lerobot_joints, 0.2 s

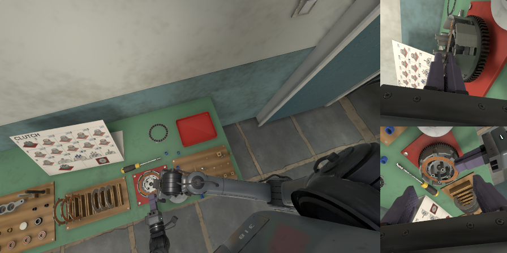R joints -9 7 -43 107 -7 -76 7, 307 45 981, 21 26 -94, -70 71 5, 94. L joints -24 5 -14 65 -9 38 82, 310 121 851, 91 -38 -20, -18 8 -98, 8. Torso joints 667. Base. Head -39 69. Camera 203 -36 1775, 28 -23 -93, -64 -77 0
{"right_j1.pos": -9.2, "right_j2.pos": 7.1, "right_j3.pos": -43.1, "right_j4.pos": 107.4, "right_j5.pos": -7.3, "right_j6.pos": -76.4, "right_j7.pos": 6.5, "right_grip.pos": 100, "left_j1.pos": -24.4, "left_j2.pos": 5.4, "left_j3.pos": -14.3, "left_j4.pos": 64.6, "left_j5.pos": -8.9, "left_j6.pos": 38.3, "left_j7.pos": 81.9, "left_grip.pos": 9, "t1.pos": 667.5, "forward.pos": 0.0, "left.pos": 0.0, "turn_left.pos": 0.0, "pan.pos": -39.5, "tilt.pos": 68.8}

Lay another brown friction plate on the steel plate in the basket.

{"right_j1.pos": -9.2, "right_j2.pos": 7.1, "right_j3.pos": -43.1, "right_j4.pos": 107.4, "right_j5.pos": -7.3, "right_j6.pos": -76.4, "right_j7.pos": 6.5, "right_grip.pos": 100, "left_j1.pos": -26.6, "left_j2.pos": 5.9, "left_j3.pos": -13.9, "left_j4.pos": 67.4, "left_j5.pos": -9.0, "left_j6.pos": 37.8, "left_j7.pos": 82.0, "left_grip.pos": 10, "t1.pos": 667.5, "forward.pos": -0.1, "left.pos": -0.1, "turn_left.pos": 0.0, "pan.pos": -39.5, "tilt.pos": 68.8}
